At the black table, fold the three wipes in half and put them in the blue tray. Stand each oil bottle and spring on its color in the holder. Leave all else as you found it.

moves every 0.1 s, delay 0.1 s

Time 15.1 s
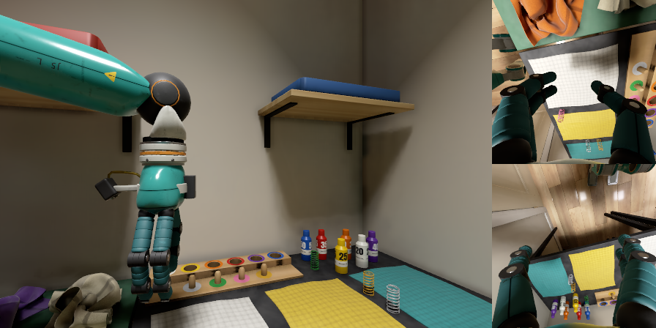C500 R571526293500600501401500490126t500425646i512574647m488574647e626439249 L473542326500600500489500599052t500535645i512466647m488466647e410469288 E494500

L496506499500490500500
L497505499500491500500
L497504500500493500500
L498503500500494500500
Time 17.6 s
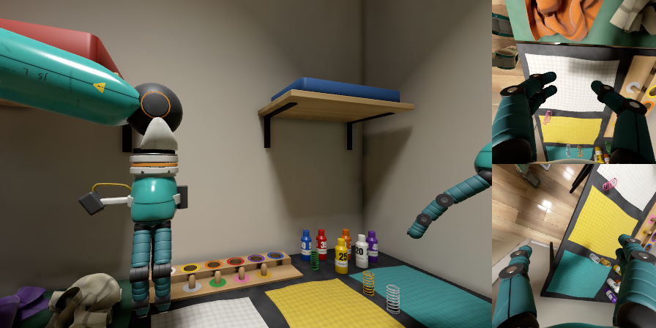C500 R574532318469595508433472569126t500425646i512574647m488574647e638477254 L471545326500600500469500595052t500535645i512466647m488466647e408471288 E494500

R465516520491512505500e482528535
R460516518490510503500e476523539 L500500500
R457513517491509500500e472517540
R454511514491508498500e468512541
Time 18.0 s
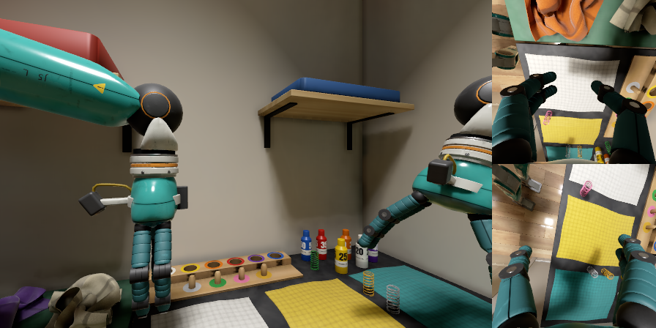C500 R559539327463593501449479584126t500425646i512574647m488574647e630490270 L471545326500600500469500595052t500535645i512466647m488466647e408471288 E494500

R454508512492506496500e464507540
R455505510494505494500e462501537
R456504508496504492500e461496534
R459503506497504491500e461492531
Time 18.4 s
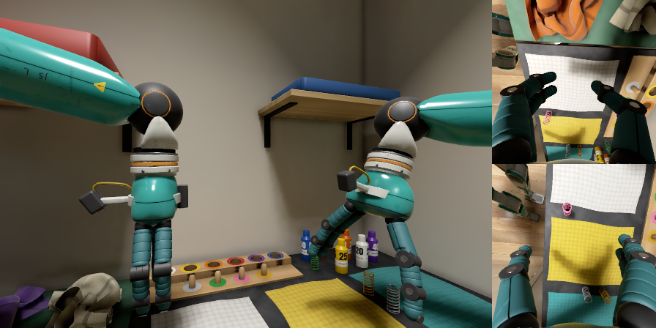C500 R542543332467594493456491590126t500425646i512574647m488574647e615493287 L471545326500600500469500595052t500535645i512466647m488466647e409471288 E494500

R464500505499504491500e462489526
R467498505501504490500e463487522
R471497504502503490500e465485519
R475498503502503491500e468486515
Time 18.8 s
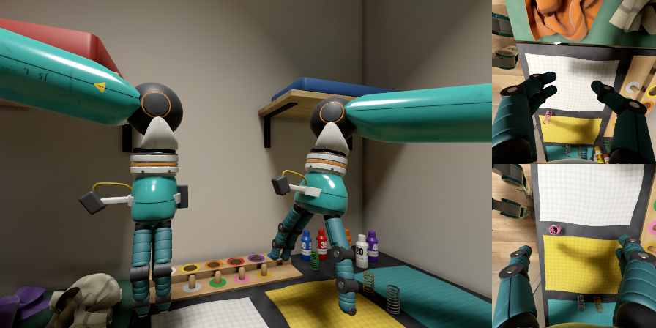C500 R523544335482598492462501593126t500425646i512574647m488574647e597488299 L471545326500600500469500595052t500535645i512466647m488466647e409471287 E494500

R480496504503503492500e472486511
R484496504504502493500e476487509
R487497503504502494500e480489507
R490497502503502495500e484491505
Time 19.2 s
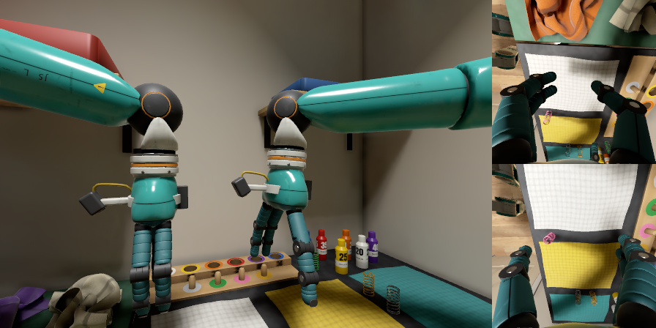C500 R514542336494600497466501594126t500425646i512574647m488574647e585482305 L471545326500600500469500595052t500535645i512466647m488466647e409471288 E494500

R493496502502501496500
hold
R499500500
hold
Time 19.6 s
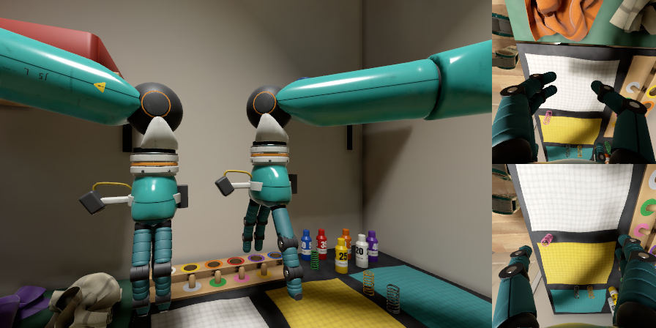C500 R511541337500600500468500595126t500425646i512574647m488574647e579479307 L471545326500600500469500595052t500535645i512466647m488466647e409471288 E494500

R500500500
hold
E500503
E500519
E500548
E500579
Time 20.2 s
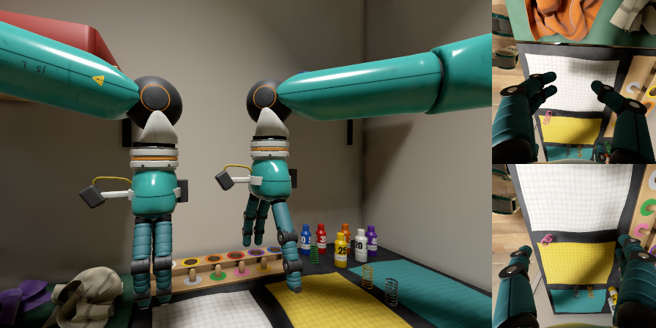C501 R511541337500600500468500595126t500425646i512574647m488574647e579479306 L471544326500600500469500595052t500535645i512466647m488466647e408470287 E494502

E500599
E500599
E500578
hold
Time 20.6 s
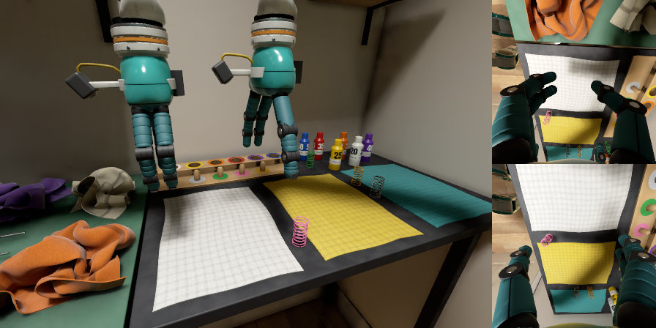C522 R509529334500600500466500594126t500425646i512574647m488574647e578467305 L469533322500600500467500594052t500535645i512466647m488466647e407459283 E494525

hold
hold
hold
hold
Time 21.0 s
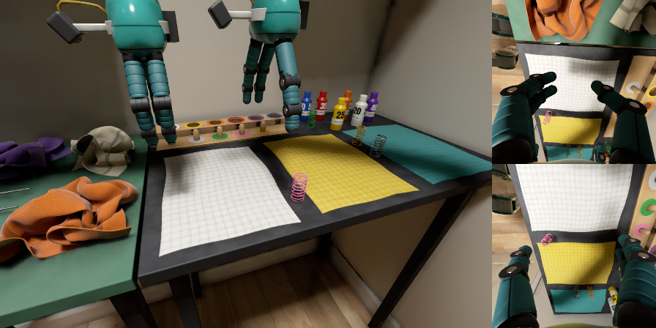C531 R510523335500600500469500595126t500425646i512574647m488574647e578461304 L469526325500600500470500595052t500535645i512466647m488466647e407453287 E494531

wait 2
R499502500t500506500i500494500m500494500 L500502500
R499503500t500512500i500488500m500488500 L501503500
R499505499t500511500i500489500m500489500 L501504500
R498506499t500509499i500490499m500490499 L501505500
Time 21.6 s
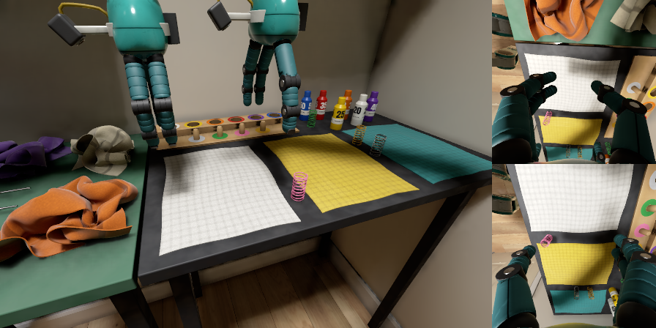C531 R509524335500600500469500595114t500434646i512565647m488565647e578462304 L470527325500600500470500595052t500535645i512466647m488466647e407453287 E494531

R498507499t500507500i500489500m500489500 L501506500
R497508499t500506500i500489500m500489500 L501507500
R497508499t500506500i500488500m500488500 L502507500
R497509499t500507500i500489500m500489500 L502508500e503500501
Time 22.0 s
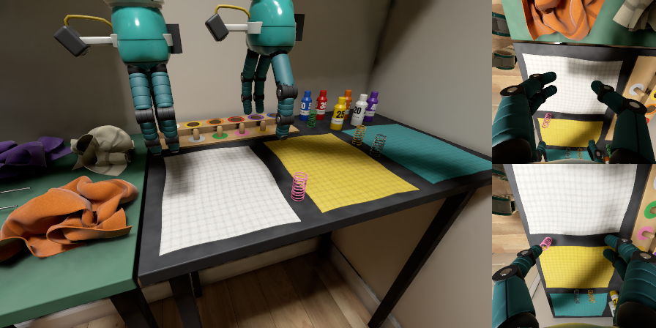C531 R508527335500600499469500595093t500442646i512552647m488552647e577463304 L470530324500600500470500595052t500535645i512466647m488466647e407454287 E494531

R498510500t500507500i500489500m500489500 L501509500
R498510500t500508500i500488500m500488500 L501509501
R497511499t500508500i500490500m500490500 L501510500
R497511499t500509500i500495500m500495500 L501509500
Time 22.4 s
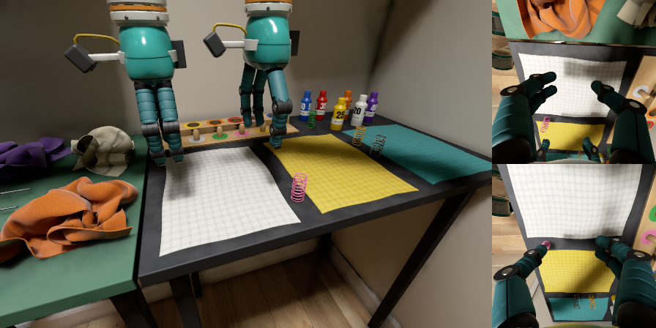C531 R508531335500600500469500595074t500450646i512541647m488541647e576466304 L471534325500600500470500595052t500535645i512466647m488466647e409456288 E494531

R498511499t500509500i500497500m500497500 L501510500
R498512499t500509500 L501510500
R499512499t500502499i500495499m500495499 L501510500
R499512499t500511498i500489498m500489498 L501511500
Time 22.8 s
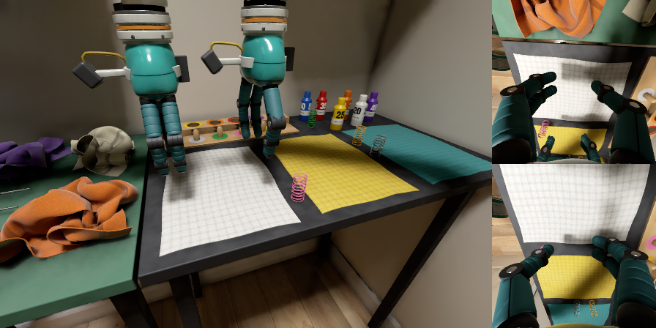C531 R506537334500600500469500595056t500461646i512535647m488535647e575469304 L471539325500600500470500595052t500535645i512466647m488466647e409458288 E494531

R499512500t500503500i500498500m500498500 L501511500
R499512500i500503501m500503501 L500510500
R499511500i500506501m500506501 L500510500
R499511500 L500510500
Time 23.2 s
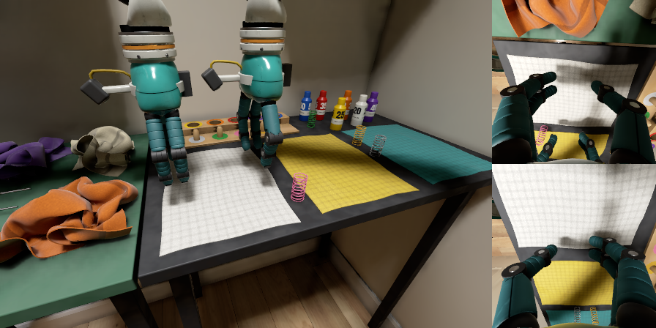C531 R506542334500600500469500595049t500465645i512532647m488532647e574472304 L471543325500600500470500595052t500535645i512466647m488466647e410461289 E494531

R500511500 L501510500
R500511500 L501509500
R499510500e498502500 L500508500
R499510499 L500508501
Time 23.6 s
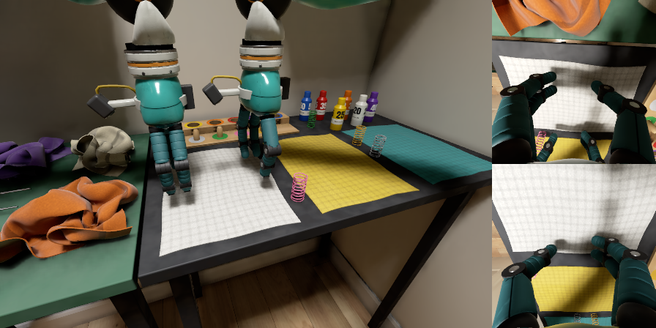C531 R506547334500600500469500595052t500465646i512534647m488534647e573474304 L472547324500600500470500595052t500535645i512466647m488466647e411463289 E494531

R499509500 L500508501
R500508500 L500507500
R500507500 L500506499
R500506500 L500506499
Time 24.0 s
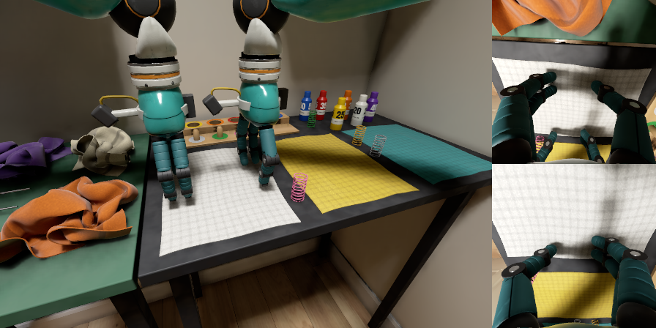C531 R506550334500600500469500595052t500465646i512534647m488534647e572476304 L471551325500600500470500595052t500535645i512466647m488466647e411465289 E494531

R500505500 L500505500
R500504500 L500504500
R501503500
R501503500500501500500
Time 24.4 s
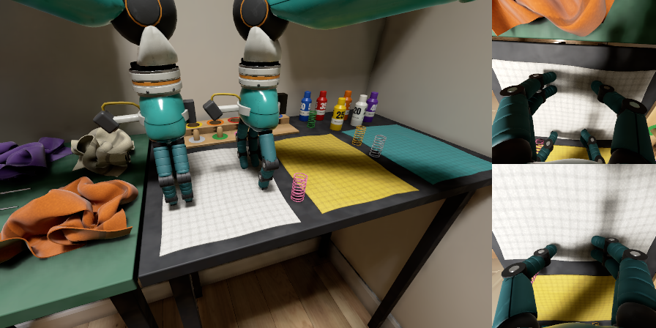C531 R505552334500600500469500595052t500465646i512534647m488534646e572477304 L471552325500600500470500595052t500535645i512466647m488466647e412467289 E494531

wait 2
Rt500504500i500496500m500496500 Lt500496500i500504500m500504500
Rt500505500i500495500m500495500 L500502501t500495500i500505500m500505500
hold
Rt500506500i500495500 Lt500495500m500505500
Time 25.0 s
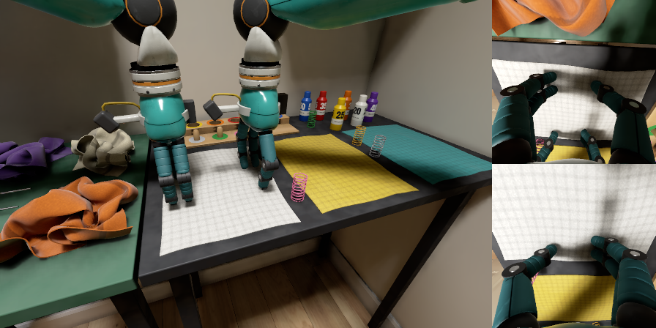C531 R505552334500600500469500595050t500465646i512532647m488533646e572477304 L471552325500600500470500595050t500534645i512467646m488468647e412467289 E494531

Ri500495500m500495500 Lt500495500i500505500m500505500
Rt500501500i500495500 Lt500495500m500505500
Ri500495500m500501500 Lt500495500i500501500m500505500
Ri500495500m500501500 Lt500495500i500499500m500505500
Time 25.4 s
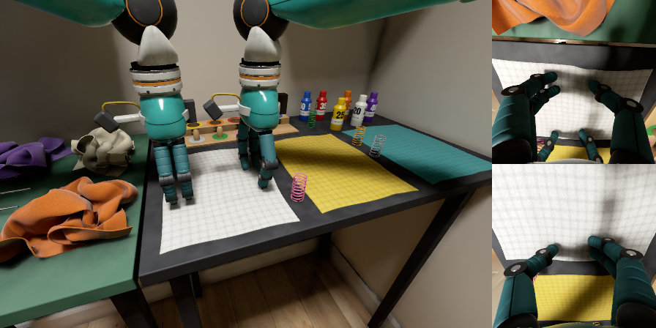C531 R505552334500600500469500595046t500467646i512528647m488532647e572477304 L472552325500600500470500595044t500530646i512467647m488472647e412467289 E494531

Ri500495500 Lt500495500m500506500
Ri500494500 Lt500494500
Lt500494499m500503499
Rt500508498i500494498m500495499 Lt500494499m500502499
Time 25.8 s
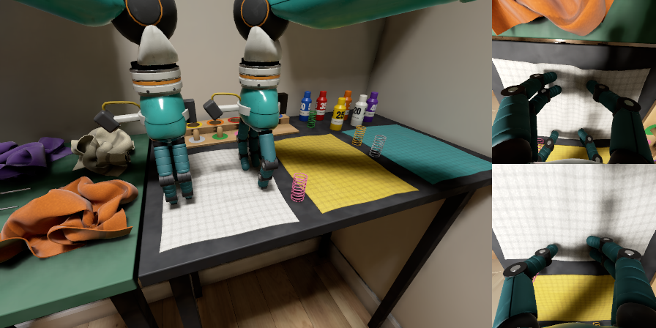C531 R505552334500600500469500595046t500466646i512526647m488532647e572477304 L472552325500600500470500595040t500527646i512467647m488473647e412466289 E494531

Rt500521494i500485495m500485497 Lt500494499
Rt500531488i500476491m500476493 Lm500501500
Rt500530487i500475491m500475492 Lt500495500
Rt500521491i500481493m500479493 Lt500495500
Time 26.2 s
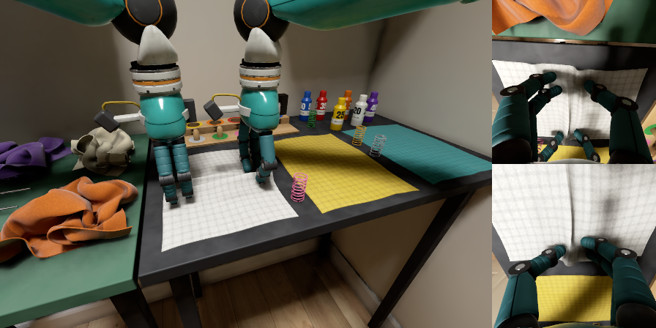C531 R506552334500600500469500595016t500485641i512514643m488521644e572477304 L472552325500600500470500595036t500523646i512466647m488474647e412466289 E494531

Rt500512496i500486496m500486496 Lt500495500
Rt500511496m500490498 Lt500493497i500506499m500506498
Rt500513495i500484494m500489497 Lt500481492i500516497m500516495
Rt500514493i500483493m500488495 Lt500471485i500525493m500524491
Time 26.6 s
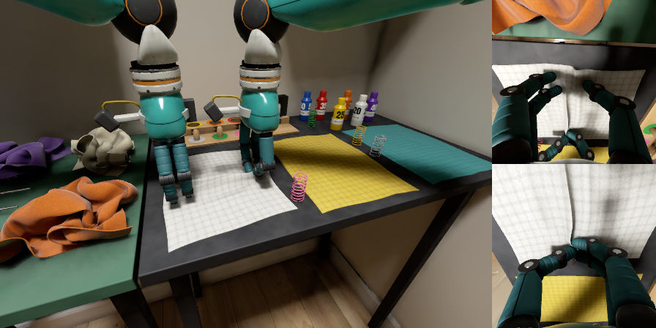C531 R506552334500600500469500595000t500496638i512505642m488507641e572477304 L471552325500600500470500595033t500520646i512466647m488475647e412466289 E494531

Rt500515492i500482492m500486494 Lt500474486i500526493m500522492
R500501500t500516491i500482491 Lt500482491i500519494m500517494
Ri500482491m500486494 Lt500490497i500512497m500512497
Rt500517490i500481490m500485493 Lt500490496i500512496m500512496
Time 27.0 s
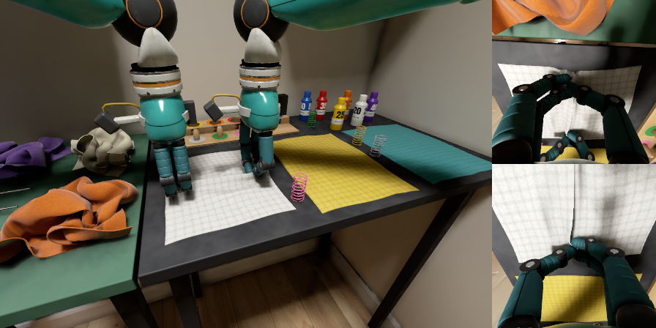C531 R506552334500600500469500595000t500496639i512504644m488507643e572477304 L471552325500600500470500595000t500496635i512487642m488494640e412467289 E494531

Lt500488494i500513495m500513495
Rt500518490 Lt500487492i500515494m500514494
Lt500486492m500515494
Li500516493m500515493
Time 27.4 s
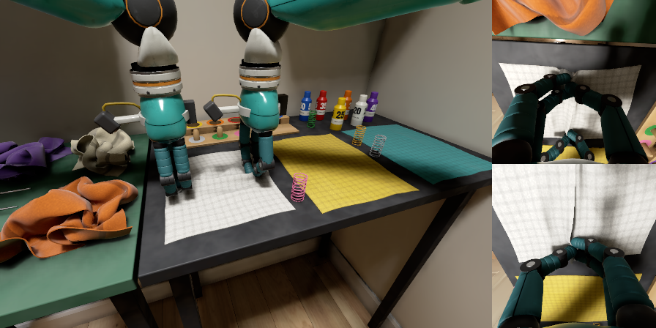C531 R506552334500600500469500595000t500496640i512504644m488507643e572477304 L472552325500600500470500595000t500496637i512487644m488496642e412467289 E494531

Ri500480489m500484492 Lt500485491i500517493m500516493
Rt500518489 Lm500516492
Lt500484490i500518492m500517492
Lt500483489m500517491
Li500519491
Lt500483488m500518491
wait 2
L499503500m500518490
hold
Li500520490
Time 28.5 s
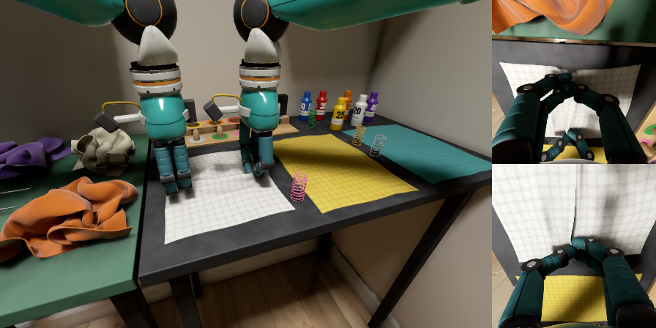C531 R506552334500600500469500595000t500496640i512504644m488507643e572477304 L472552325501600500470500595000t500495639i512487645m488497644e412467289 E494531

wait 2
R500499500 L499501499
R500497500 L499498499
R500494500 L499495500
R499491500 L499492500
R499490500 L500490499t500482488
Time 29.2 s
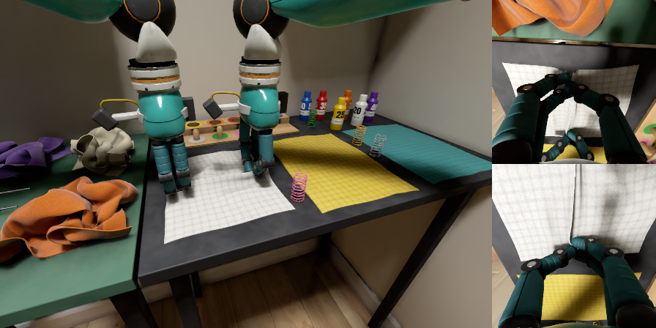C531 R505551334500600500469500595000t500496640i512504644m488507643e572476304 L471551325500600500470500595000t500495639i512487645m488498644e411466289 E494531

R499489500 L499490499
R499488500 L499489500
R499488500 L499487500t500482487m500518490
R499488500 L499486499i500521490
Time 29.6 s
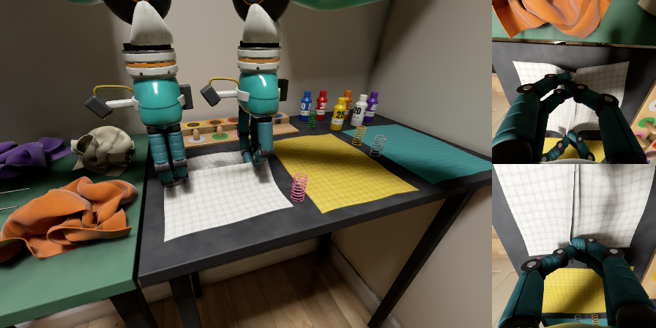C531 R505546334500600500469500595000t500496640i512504644m488507643e573474304 L471546324500600500470500595000t500495640i512487645m488498643e410463289 E494531

R499487500 L499487499
R499487499 L499488500
R499488499 L499488500
R500488500 L499488500
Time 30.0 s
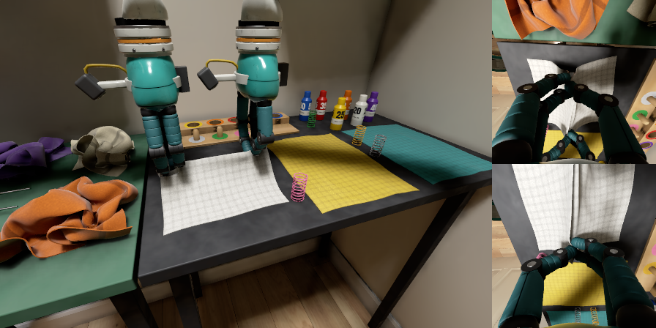C531 R505540334500600500469500595000t500496640i512504644m488507643e573471304 L471540324500600500470500595000t500495640i512487646m488498643e409460288 E494531

R500489500 L499488499
R499490500 L499490499
R499492500e499492501 L499492500
R500493500 L499493500
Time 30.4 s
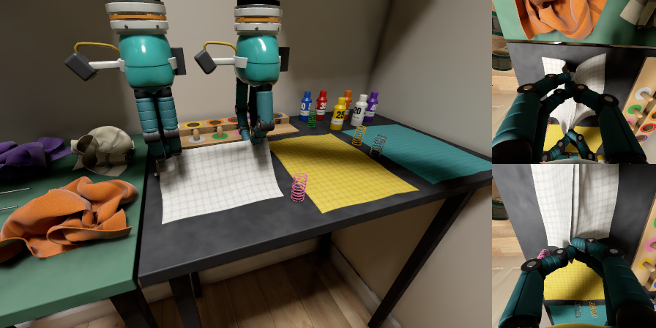C531 R504535334500600500469500595000t500496640i512504644m488507643e573469305 L470535324500600500470500595000t500495640i512487646m488498644e408457288 E494531

R500495500 L500494500
R500497500 L500497500
hold
hold
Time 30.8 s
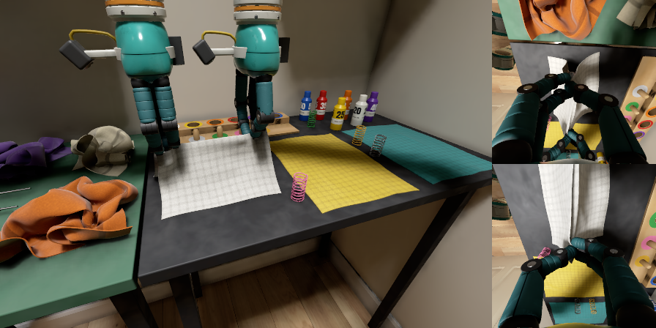C531 R504533334500600500470500595000t500496640i512504644m488507643e573467305 L470533324500600500470500595000t500495640i512487646m488498644e408456288 E494531

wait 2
R500496500 L500496500
R500492500501500500500 L500491500501500501500
R500487500502500500500 L500486499502500501500e500488499
R501484500502499501500 L500484498502500501500
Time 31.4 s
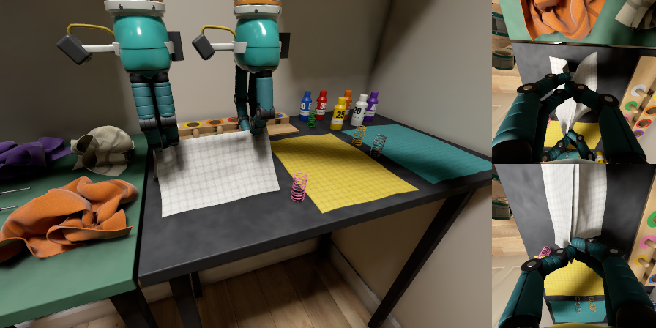C531 R504531334500600500470499595000t500496640i512504644m488507643e573466305 L470531324500600501470499595000t500495640i512487646m488498644e408455287 E494531

R501480500502500501500 L500481499502500501500
R501479500503500501500 L501479499502500501500
R500477499503500501500 L500477499503500501500
R500476499502500501500 L500476499503500501500
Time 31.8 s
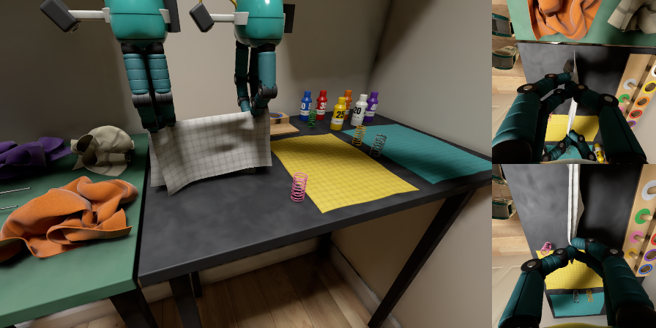C531 R504523334498600504469495595000t500496640i512504644m488507643e575461305 L470523324499600504470496595000t500495640i512487646m488498644e407449286 E494531

R501476500502500501500 L501476499503500501500
R501476500503500501500 L500476499503499501500
R501477500503500500500 L500477499502499501500
R500478500503500500500e502485498 L501478499502500501500
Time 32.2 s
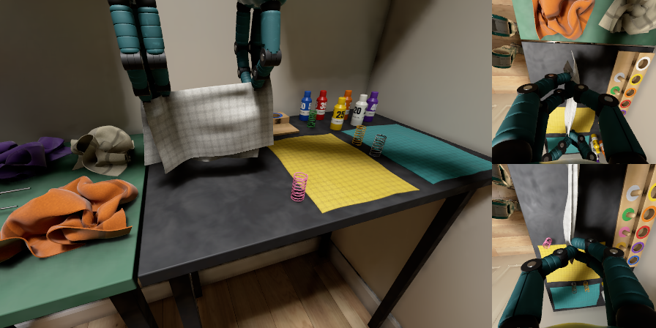C531 R504512334497600508469491595000t500496640i512504644m488507643e577456304 L470512323497600509469491595000t500495640i512487646m488498644e406443285 E494531

R500480500502500501500 L500480499502500501500
R501483499502500501500 L500482499502500501500
R501487499 L500487499502500501500
R500489500501500500500 L500489500
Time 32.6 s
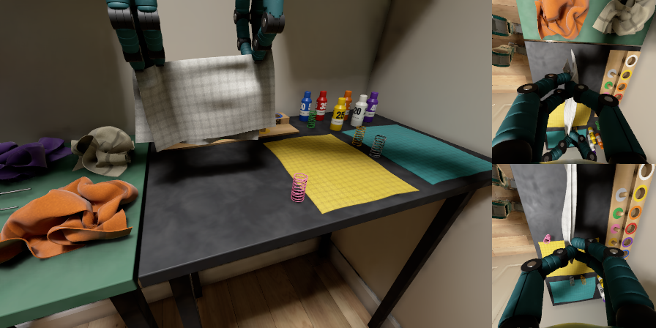C531 R504504333496599512469487594000t500496640i512504644m488507643e578451303 L471504323496599512469488594000t500495640i512487646m488498643e406439284 E494531

R500494501 L500494500
hold
hold
hold
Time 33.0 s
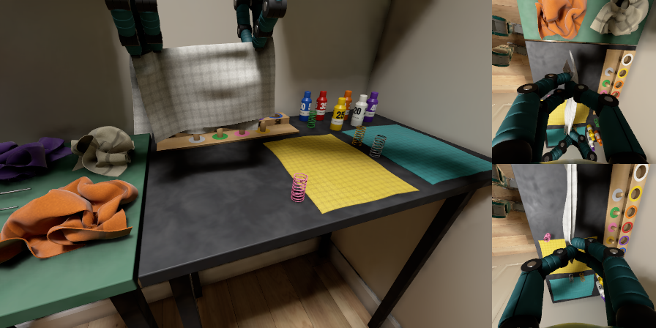C531 R504501334496599513469486594000t500496640i512504644m488507643e578450303 L471500323496599513469486594000t500495640i512487646m488498643e406437283 E494531

hold
hold
hold
hold
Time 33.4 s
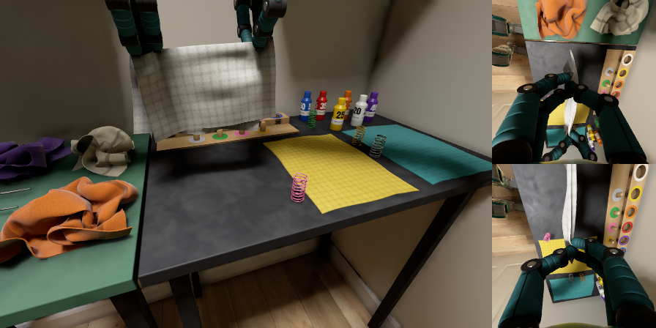C531 R504501334496599513469486594000t500496640i512504644m488507643e578450303 L471500323496599513469486594000t500495640i512487646m488498643e406437283 E494531

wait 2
R500495500501500501500 L500495500501500500500
R500489500502500501500 L500490500502500501500
R501485500503499501500 L500485500503499501500
R501484499504499501500 L500483500504499501500
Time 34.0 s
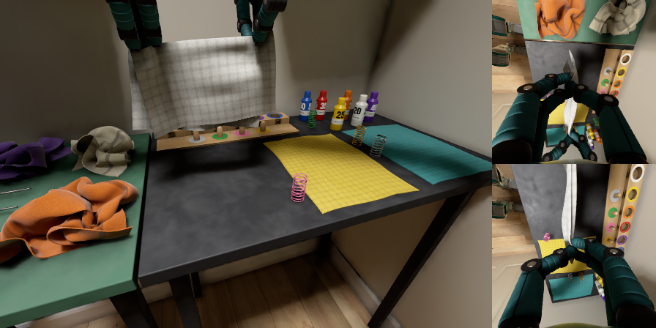C531 R504498334495599514469485594000t500496640i512504644m488507643e579449303 L471498323495599514469485594000t500495640i512487646m488498643e406436283 E494531

R501481500504499501500 L500481500504499502500
R501478501504499502500 L501479500504499502500e503486496
R501476501505499502500 L501476500505499502500e503483495
R501475501505499502500e505487496 L501475500505499502500
